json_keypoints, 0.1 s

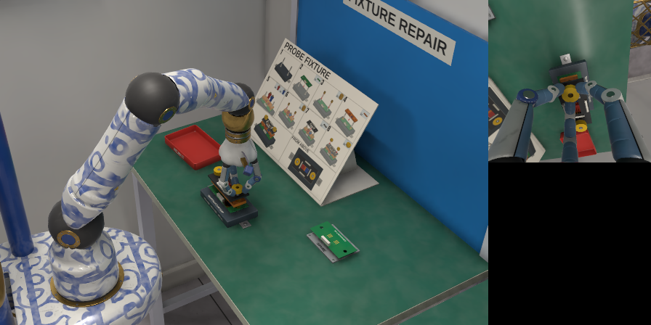R 461 116 96, -1 0 -100, -81 59 1, 20, tips 0 -17 147, 18 9 146, -15 9 145. Base. Camera -8 -1093 1131, 30 75 -60, 93 -37 0
{"arm": {"points": [462.3, 115.9, 216.2, 477.7, 104.2, 96.1, 445.1, 128.0, 96.3], "thumb": [0.0, -17.4, 146.6], "index": [17.6, 8.8, 146.3], "middle": [-14.6, 9.5, 145.4]}, "base": [0.0, 0.0, 0.000]}

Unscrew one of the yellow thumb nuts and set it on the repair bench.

{"arm": {"points": [461.3, 115.5, 225.4, 470.4, 108.0, 105.3, 449.9, 123.2, 105.5], "thumb": [0.0, -0.9, 138.3], "index": [-2.3, -3.8, 134.1], "middle": [4.2, 1.0, 134.8]}, "base": [0.1, 0.0, 0.000]}
